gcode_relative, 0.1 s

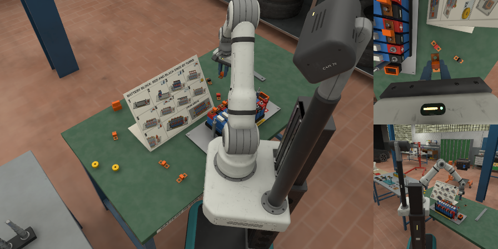R 126 -536 159, 1 0 -100, 89 -46 1, 19. Base. Camera 167 630 1117, 8 -64 -76, -99 -11 -1

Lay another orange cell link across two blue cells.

G91 G1 X-23.8 Y17.1 Z0.1 A0.1 B0.1 C-2.9 S10.4
